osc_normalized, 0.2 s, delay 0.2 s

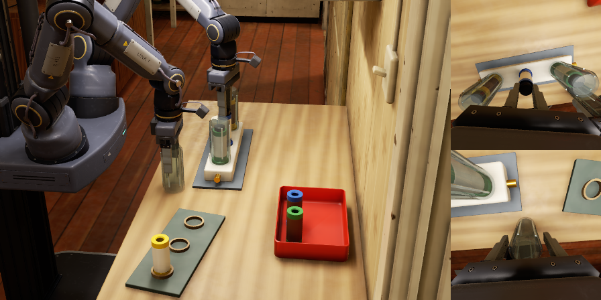R 368 -164 83, 0 0 -100, 0 -100 0, 74. L 482 22 151, 1 0 -100, -26 -97 0, 26. Base. Camera 700 -1549 839, -12 88 -46, 99 13 -1

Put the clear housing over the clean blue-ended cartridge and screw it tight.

[0.004, 0.000, -0.002, 0.000, 0.000, 0.000, -0.34, 0.003, -0.006, 0.047, 0.000, 0.000, 0.000, 1.00, 0.000, 0.000, 0.000]
